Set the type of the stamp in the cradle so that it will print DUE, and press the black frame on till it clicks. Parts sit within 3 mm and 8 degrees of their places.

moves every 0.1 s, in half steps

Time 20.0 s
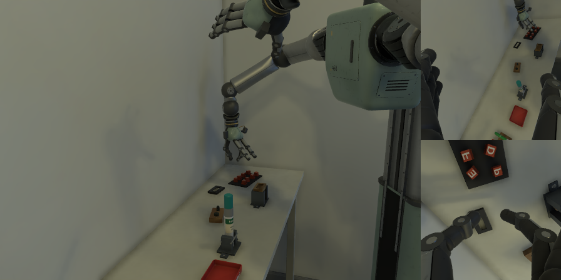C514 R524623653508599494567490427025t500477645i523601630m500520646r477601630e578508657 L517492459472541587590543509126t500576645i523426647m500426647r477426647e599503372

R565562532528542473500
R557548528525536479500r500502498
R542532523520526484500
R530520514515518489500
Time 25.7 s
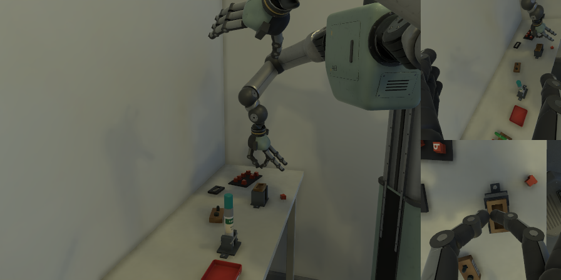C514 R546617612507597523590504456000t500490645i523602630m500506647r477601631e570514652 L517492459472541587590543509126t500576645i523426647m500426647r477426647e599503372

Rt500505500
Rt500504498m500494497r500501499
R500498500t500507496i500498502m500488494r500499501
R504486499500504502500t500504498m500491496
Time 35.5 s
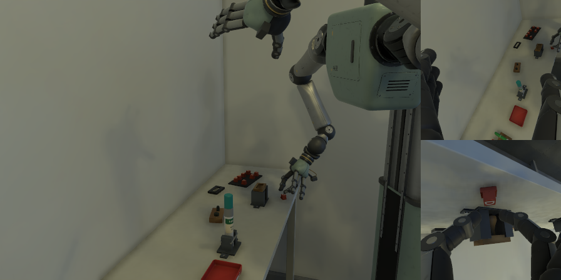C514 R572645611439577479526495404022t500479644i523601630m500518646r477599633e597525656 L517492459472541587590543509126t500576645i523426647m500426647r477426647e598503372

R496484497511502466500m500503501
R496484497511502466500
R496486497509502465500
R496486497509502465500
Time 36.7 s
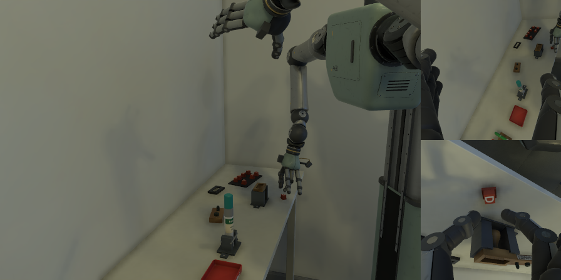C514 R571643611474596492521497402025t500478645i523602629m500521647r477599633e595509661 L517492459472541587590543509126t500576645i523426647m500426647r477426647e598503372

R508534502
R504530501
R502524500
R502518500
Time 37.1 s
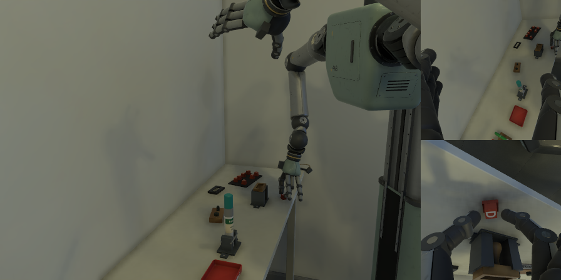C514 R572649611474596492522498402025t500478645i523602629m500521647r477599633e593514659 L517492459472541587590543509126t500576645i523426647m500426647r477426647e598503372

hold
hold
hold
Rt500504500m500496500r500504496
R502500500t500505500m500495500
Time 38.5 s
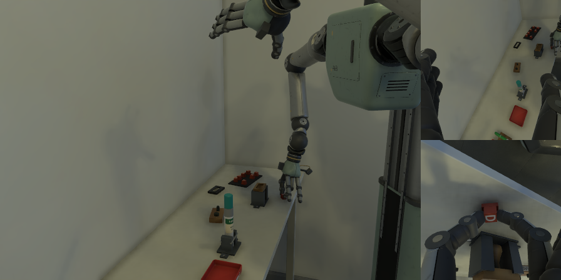C514 R572650611474596492522498402010t500485644i523600632m500513646r477596635e593516659 L517492459472541587590543509126t500576645i523426647m500426647r477426647e598503372

R502468500i500494505r500494504
R500452500502494500500i500494505r500493504
R496444499506486499500i500493505r500493504
R490442498511476496500i500493505r500493504
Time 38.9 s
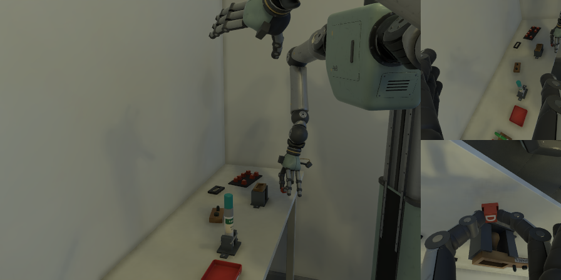C514 R571641611475596493527500404010t500485644i523593637m500513646r477588640e595508661 L517492459472541587590543509126t500576645i523426647m500426647r477426647e598503372

R484448497513470495500i500493504r500493504
R478456496513468497500i500494504r500493504
R474462497509468498500
R470462498507466497500i500496502r500496502
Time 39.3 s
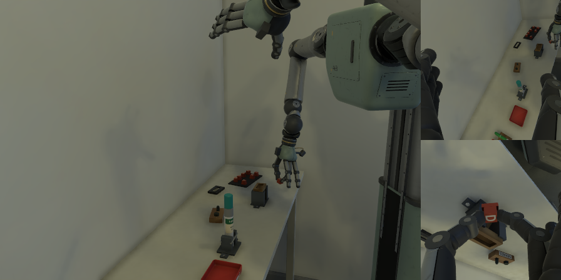C514 R566631610479598496548507413010t500485644i523586642m500513646r477581644e597501662 L517492459472541587590543509126t500576645i523426647m500426647r477426647e598503372

R468464497505464497500i500498501
R465466499502464498500
R464466497500464498500i500498501r500498500
R464468499498464498500
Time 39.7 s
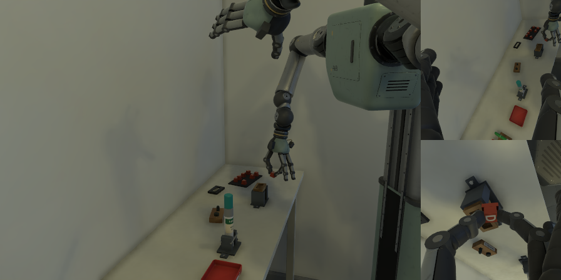C514 R559623610482598493570508429010t500485644i523583643m500513646r477578645e598498662 L517492459472541587590543509126t500576645i523426647m500426647r477426647e598503372

R462472498496464497500
R462478498493466496500
R462484498487468495500
R465500499484470497500
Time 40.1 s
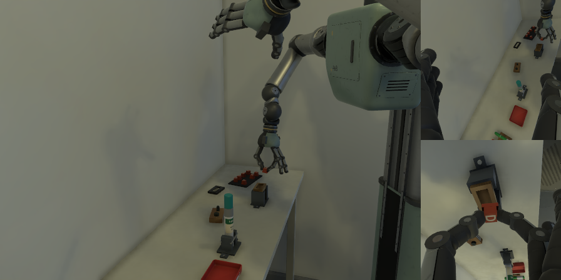C514 R550619609488598483586502449010t500485644i523582644m500513646r477577645e597497662 L517492459472541587590543509126t500576645i523426647m500426647r477426647e598503372

R474522499484470497500
R484534499488478498500
R494536499
R502528500500498500500
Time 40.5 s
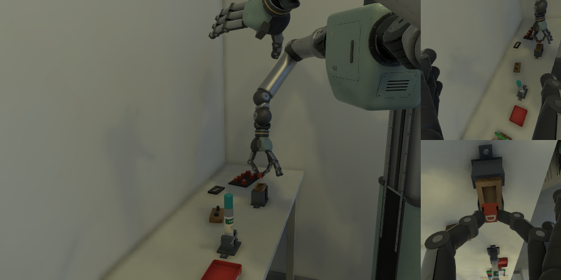C514 R546625608493596474593497463010t500485644i523582644m500513646r477577645e593502661 L517492459472541587590543509126t500576645i523426647m500426647r477426647e598503372

hold
hold
hold
hold
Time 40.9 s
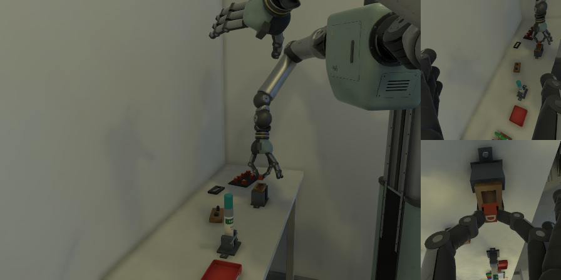C514 R546626609493596474593497463010t500485644i523582644m500513646r477577645e592503661 L517492459472541587590543509126t500576645i523426647m500426647r477426647e598503372

R502502500
R502506502
R502508502
R502508502
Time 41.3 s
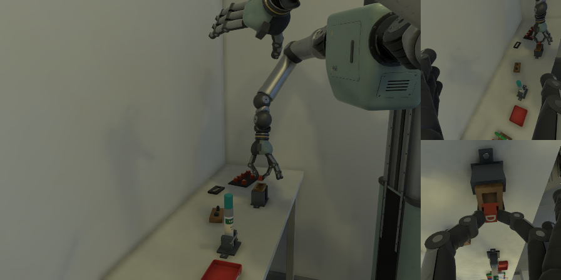C514 R546628609493596474593497463010t500485644i523582644m500513646r477577645e592504661 L517492459472541587590543509126t500576645i523426647m500426647r477426647e598503372

R502508500
R502508500
R502508500
R502508498
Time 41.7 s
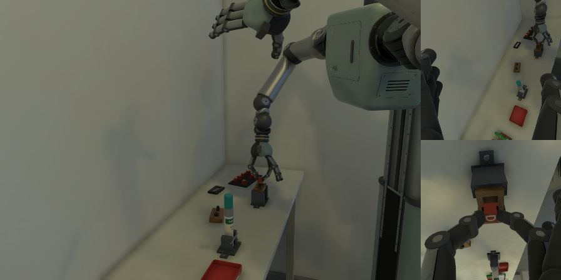C514 R546630609493596474593497463010t500485644i523582644m500513646r477577645e591505661 L517492459472541587590543509126t500576645i523426647m500426647r477426647e598503372

R502508498
R502508500
R502508500
R502508500
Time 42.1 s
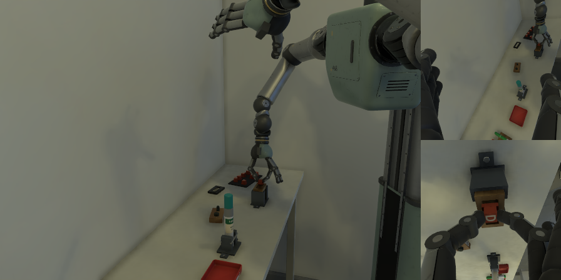C514 R546632609493596474593497463010t500485644i523582644m500513646r477577645e590506660 L517492459472541587590543509126t500576645i523426647m500426647r477426647e598503372

R502506500
R504506503
R504506503
R502508500
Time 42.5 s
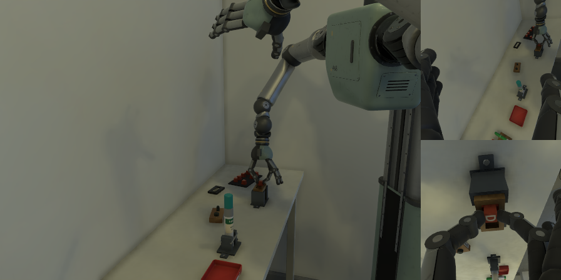C514 R546633610493596474593497463010t500485644i523582644m500513646r477577645e590507660 L517492459472541587590543509126t500576645i523426647m500426647r477426647e598503372

R502506500
R502498500
hold
hold
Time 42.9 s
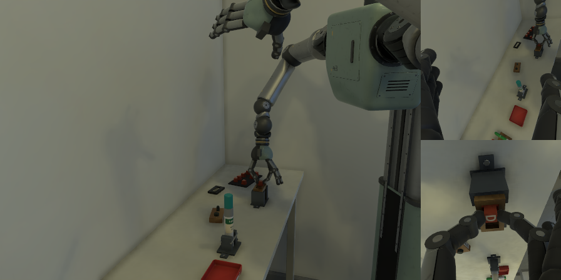C514 R546633610493596474593497463010t500485644i523582644m500513646r477577645e590507660 L517492459472541587590543509126t500576645i523426647m500426647r477426647e598503372

hold
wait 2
Rt500508497m500488495
R502498498t500502499m500497499
Rt500499500m500501500
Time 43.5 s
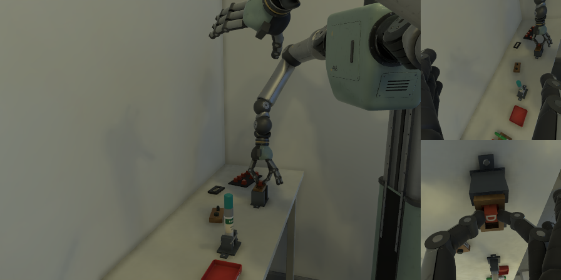C514 R546633609493596474593497463012t500485644i523582644m500514646r477577645e590507660 L517492459472541587590543509126t500576645i523426647m500426647r477426647e598503372

R502498500
Rt500499500
R502498500t500499500m500500499
R502496500t500496500i500503499m500504500r500503499
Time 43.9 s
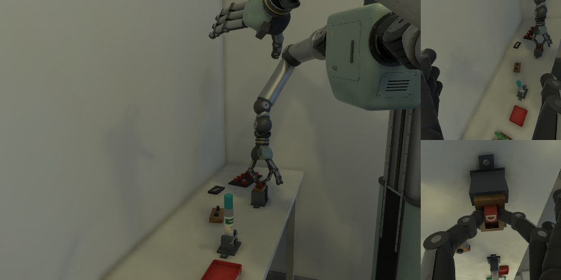C514 R546633610493596474593497463015t500483644i523582644m500516646r477577645e590507660 L517492459472541587590543509126t500576645i523426647m500426647r477426647e598503372

R502492500t500494500m500505500
R502478500t500495500i500503498r500504498
R501464504t500497500i500505496r500512493
R500454518512504502500i500512491r500514492
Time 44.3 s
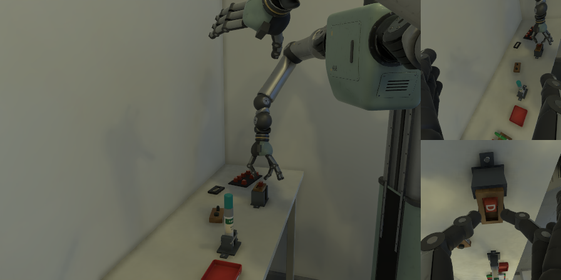C514 R546628611492597475593498463024t500478644i523586641m500520646r477585641e592504661 L517492459472541587590543509126t500576645i523426647m500426647r477426647e598503372

R499456536522508504500i500514490r500518489
R499470547529510506500i500513491r500513491
R500488547533512507500i500508493r500509493
R498496549533514509500i500505496
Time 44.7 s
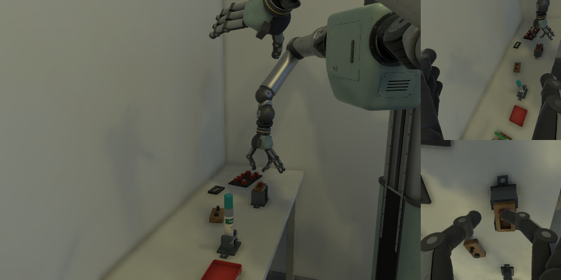C514 R546623621487599498589511456024t500478644i523600631m500520646r477600631e595500662 L517492459472541587590543509126t500576645i523426647m500426647r477426647e598503372

R497500555532514511500
R498504569529514510500r500502499
R498506579523516509500
R497506595513520507500
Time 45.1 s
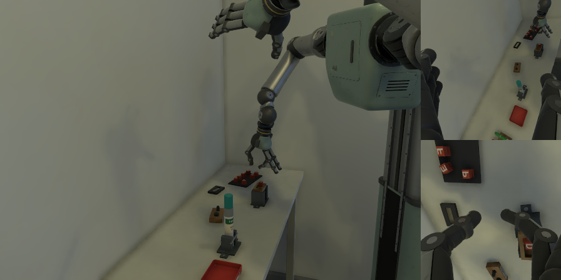C514 R545623637481596519582526450024t500478644i523603629m500520646r477602629e595499662 L517492459472541587590543509126t500576645i523426647m500426647r477426647e598503372

R495508601505520503500
R495510603502520500500r500501499
R495510603502520500500r500502498
R493510603499520496500
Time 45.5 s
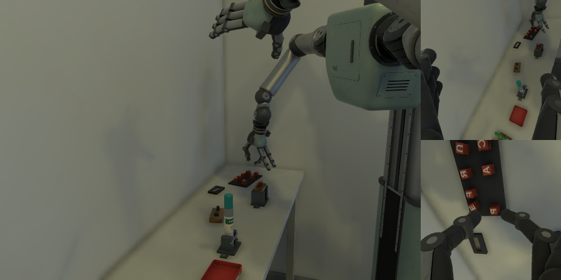C514 R543626660484596523574527438024t500478644i523602629m500520646r477601631e598496662 L517492459472541587590543509126t500576645i523426647m500426647r477426647e598503372

R492510596496520489500
R493510584496518479500
R494510566496514471500
R492512560497514467500
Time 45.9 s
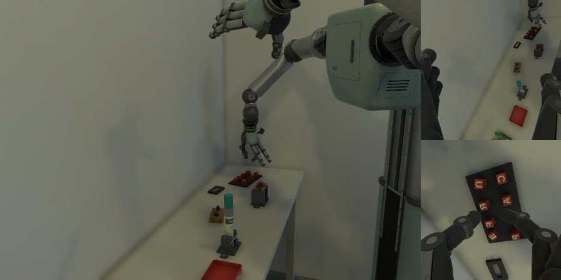C514 R542628677503598520569512429024t500478644i523602629m500520646r477601631e592502661 L517492459472541587590543509126t500576645i523426647m500426647r477426647e598503372

R493516554499514467500
R494530548500514469500e413572466
R496542540502512472500
R498540522503506484500
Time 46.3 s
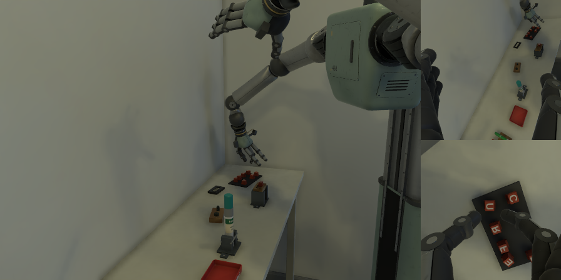C514 R541636686526595518563497422024t500478644i523602629m500520646r477601631e576517654 L517492459472541587590543509126t500576645i523426647m500426647r477426647e599503372

R501534506
R505518503502500498500
hold
hold
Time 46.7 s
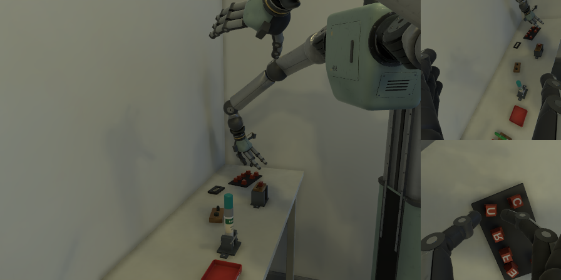C514 R542639687527594518563497422024t500478644i523602629m500520646r477601631e571521651 L517492459472541587590543509126t500576645i523426647m500426647r477426647e599503372

hold
R500514500500504500500
R500528500500508500500
R500530498502506500500
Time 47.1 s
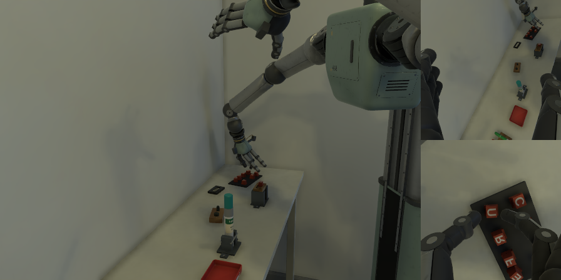C514 R541643687528594518560497420024t500478644i523602629m500520646r477601631e569524649 L517492459472541587590543509126t500576645i523426647m500426647r477426647e599503372

R502528498502504500500
R502522498
R502516500
hold
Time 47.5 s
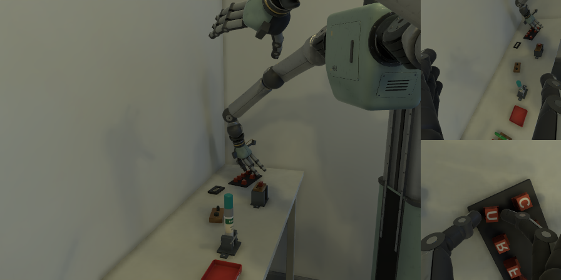C514 R541648687528594518559498419024t500478644i523602629m500520646r477601631e567529645 L517492459472541587590543509126t500576645i523426647m500426647r477426647e599503372

hold
R502498498
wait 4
R502498498
hold
hold
Rt500501500m500499500r500502498
Rt500504500m500496500
hold
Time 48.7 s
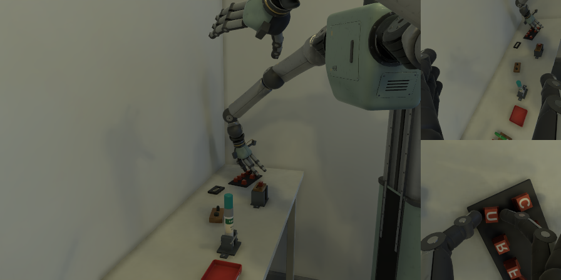C514 R541648687528594518559498419021t500480644i523602629m500519646r477600631e567529645 L517492459472541587590543509126t500576645i523426647m500426647r477426647e599503372

Rm500496500
Rt500504500m500496500
Rt500504500m500496500
Rm500496500
Rt500499500m500499500
Rt500504499i500499501m500492497r500501499
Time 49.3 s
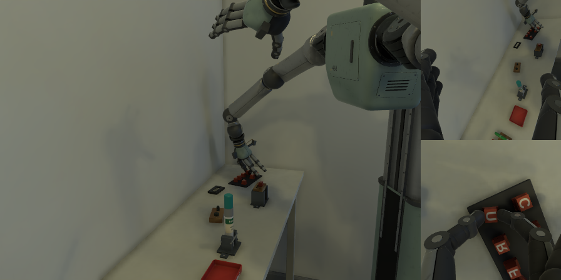C514 R541648687528594518559498419013t500483645i523602629m500515647r477600631e567529645 L517492459472541587590543509126t500576645i523426647m500426647r477426647e599503372

R502498498t500508497i500496503m500485494r500498502
R502494498t500512495i500493506m500481491r500495504
R502474498i500493505m500483492r500493505
R503454496500502502500t500513495i500494505m500483492r500493505
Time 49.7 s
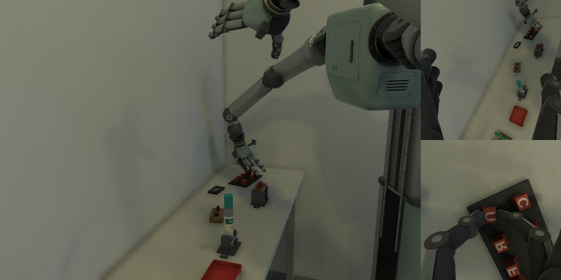C514 R541646687528594518559498419010t500484644i523597634m500512646r477595635e568527647 L517492459472541587590543509126t500576645i523426647m500426647r477426647e599503372

R505442485503512513500i500494505r500493505
R506436473507524524500i500493504r500493504
R508440461509536537500i500494504r500493504
R509454447509548547500i500495503r500495503
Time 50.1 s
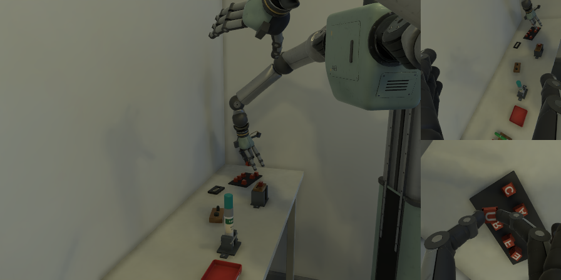C514 R542634682515597519544511411010t500485644i523589640m500513646r477587641e583512658 L517492459472541587590543509126t500576645i523426647m500426647r477426647e599503372

R509466435508556551500i500493504r500494503
R508472424505562554500i500495503r500494503
R508474414500568549500
R508474412492574537500i500497501r500496502
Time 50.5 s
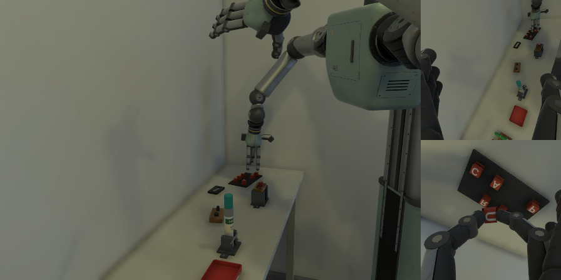C514 R542627667488596524494523403010t500485644i523584643m500513646r477581644e596498662 L517492459472541587590543509126t500576645i523426647m500426647r477426647e598503372

R506476409486578530500
R504478411483578523500
R506478409481580521500i500497501
R505478407479582520500
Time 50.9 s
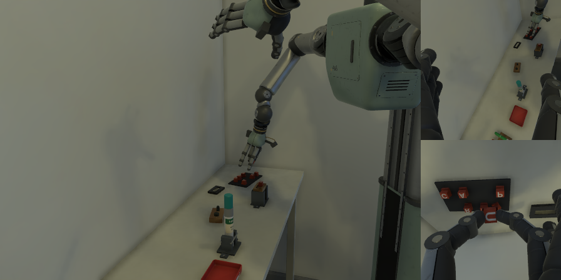C514 R543622647482596522438506422010t500485644i523580644m500513646r477578645e597496662 L517492459472541587590543509126t500576645i523426647m500426647r477426647e598503372

R507480407478580520500
R506482411476578517500
R506484413469578510500
R504488423457572501500
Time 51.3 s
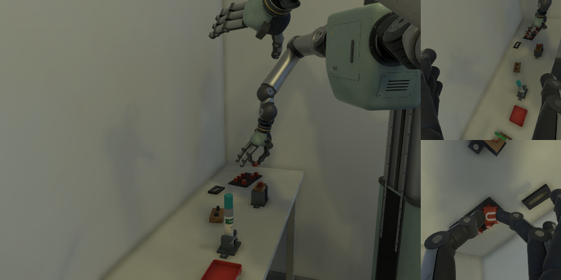C514 R544619628481597514405486471010t500485644i523579644m500513646r477578645e595498662 L517492459472541587590543509126t500576645i523426647m500426647r477426647e598503372

R505490427447568497500
R504494431442564494500
R506508432445558491500
R506528442453548488500
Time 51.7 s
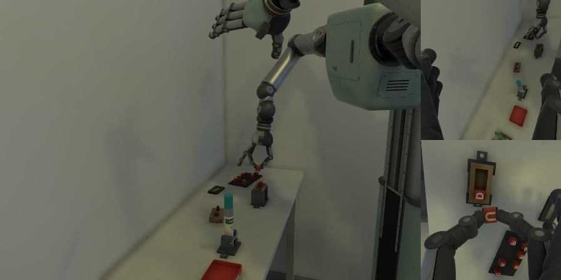C514 R544618612485597483403489523010t500485644i523579644m500513646r477578645e596497662 L517492459472541587590543509126t500576645i523426647m500426647r477426647e599503372

R503540454465536491500
R501540478484516497500
R503532495494506499500
R504514501
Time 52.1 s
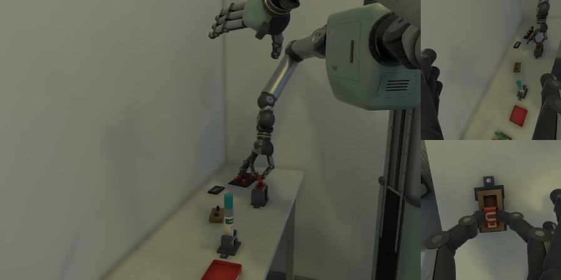C514 R545627605485594470408498540010t500485644i523579644m500513646r477578645e593503661 L517492459472541587590543509126t500576645i523426647m500426647r477426647e599503372

R502502500
hold
hold
R500500500
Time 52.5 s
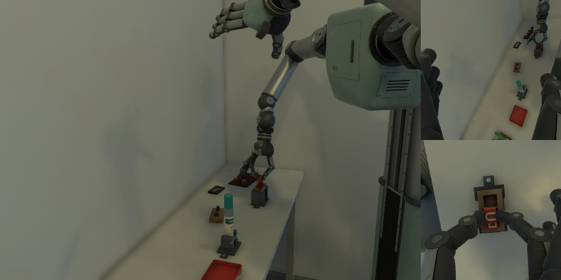C514 R545627605485594470408498540010t500485644i523579644m500513646r477578645e593503661 L517492459472541587590543509126t500576645i523426647m500426647r477426647e599503372

R500504498502498500500
R500506498
R500508500
R502508500
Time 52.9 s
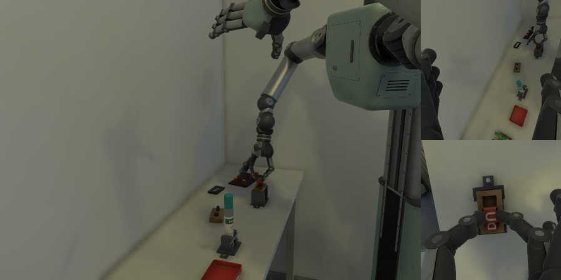C514 R544628605485595471408498539010t500485644i523579644m500513646r477578645e593504661 L517492459472541587590543509126t500576645i523426647m500426647r477426647e599503372

R504508501
R504508501
R504510503
R504510503
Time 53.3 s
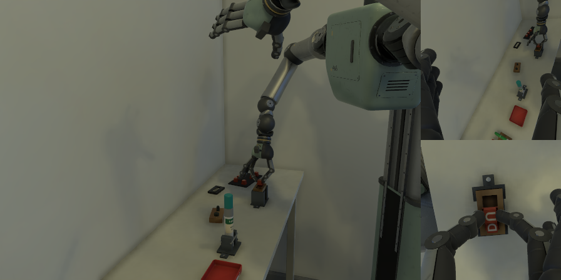C514 R545631605485595471408498539010t500485644i523579644m500513646r477578645e592506661 L517492459472541587590543509126t500576645i523426647m500426647r477426647e599503372

R504510503
R502508502
R502506502
R502506500
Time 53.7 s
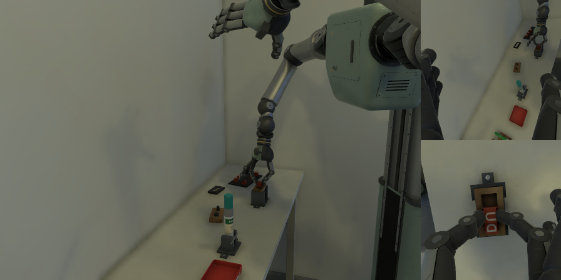C514 R545633606485595471408498539010t500485644i523579644m500513646r477578645e592507660 L517492459472541587590543509126t500576645i523426647m500426647r477426647e599503372

R502506500
R502504500
hold
hold
Rt500508497m500489496
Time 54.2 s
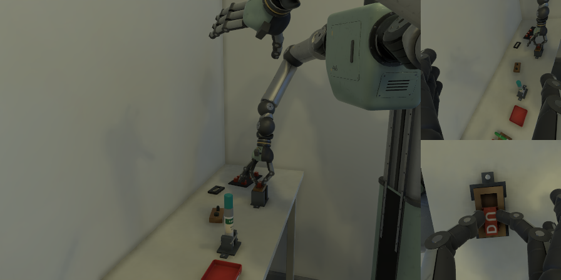C514 R545634606485595471408497539010t500485644i523579644m500513646r477578645e591507660 L517492459472541587590543509126t500576645i523426647m500426647r477426647e599503372

R502498500t500502499m500497499
Rt500499500m500501500
hold
Rt500499500
